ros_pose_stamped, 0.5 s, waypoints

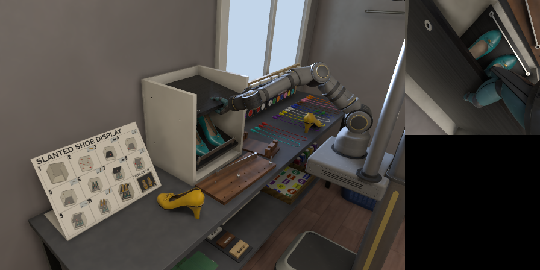R 582 352 333, 97 7 24, 24 -7 -97, 6, tips 12 30 104, 20 48 105, 5 47 105. Base. Camera -176 1289 773, 58 -68 -45, -75 -66 2
pose: {position: {x: 0.5819, y: 0.3517, z: 0.3332}, orientation: {x: -0.470, y: 0.401, z: -0.560, w: 0.552}}
gripper: {position: 0.0055}
thumb: {thumb_x: 0.0122, thumb_y: 0.0295, thumb_z: 0.1035}
index: {index_x: 0.0196, index_y: 0.0482, index_z: 0.1045}
middle: {middle_x: 0.0052, middle_y: 0.0470, middle_z: 0.1050}
base: {forward: 0.0000, left: 0.0000, turn_left: 0.000}

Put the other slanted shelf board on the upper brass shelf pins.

pose: {position: {x: 0.5877, y: 0.3514, z: 0.3047}, orientation: {x: -0.470, y: 0.400, z: -0.562, w: 0.551}}
gripper: {position: 0.0000}
thumb: {thumb_x: 0.0169, thumb_y: 0.0737, thumb_z: 0.0705}
index: {index_x: 0.0148, index_y: 0.0233, index_z: 0.0902}
middle: {middle_x: 0.0024, middle_y: 0.0192, middle_z: 0.0846}
base: {forward: 0.0000, left: -0.0003, turn_left: 0.000}
